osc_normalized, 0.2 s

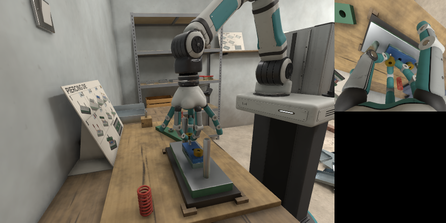R 563 85 920, -1 0 -100, 61 79 -1, 20, tips 0 -17 146, 89 -29 145, 11 14 146, -11 15 146, -98 -32 141. Base. Camera 795 458 1112, -38 -89 -26, -91 41 -6

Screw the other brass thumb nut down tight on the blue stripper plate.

[-0.005, -0.003, -0.019, 0.000, 0.000, 0.000, 0.95, 0.000, 0.000, 0.000, 0.000, 0.000, 0.000, 0.000, 0.000, 0.000, 0.000, 0.000, 0.000, 0.000, 0.000, 0.000, 0.000, 0.000, 0.000]
